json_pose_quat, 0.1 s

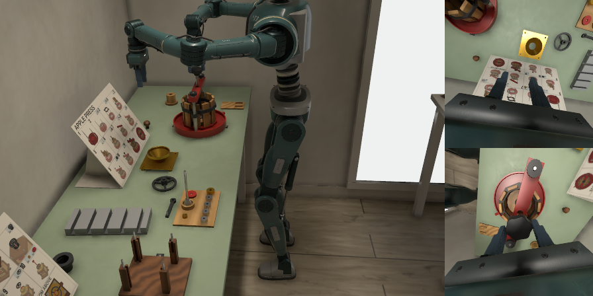R 389 -45 290, 0 0 -100, 87 50 0, 53. L 560 222 334, 0 1 -100, 1 100 1, 44. Base. Camera 43 1803 973, 11 -86 -51, -99 -11 -4
{"right": {"position": [0.389, -0.045, 0.290], "rotation": [0.001, -0.502, -0.865, 0.002], "gripper": 0.053}, "left": {"position": [0.560, 0.222, 0.334], "rotation": [0.002, -0.007, -1.000, -0.004], "gripper": 0.044}, "base": [0.000, 0.000, 0.000]}

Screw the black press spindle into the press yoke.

{"right": {"position": [0.391, -0.043, 0.288], "rotation": [0.006, -0.502, -0.865, 0.000], "gripper": 0.043}, "left": {"position": [0.560, 0.223, 0.335]}}
